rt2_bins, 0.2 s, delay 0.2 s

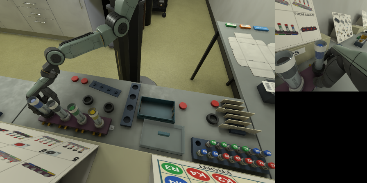R 61 -732 56, 45 -21 -87, -43 -90 0, 43, tips 20 14 149, 19 100 150, 8 52 85, -13 48 76. Base. Camera 572 -648 622, -38 43 -82, 73 68 2

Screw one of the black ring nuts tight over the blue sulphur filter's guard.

0 131 144 127 129 127 105 161 128 128 128 128 126 128 128 128 128 128 128 128 128 128 128
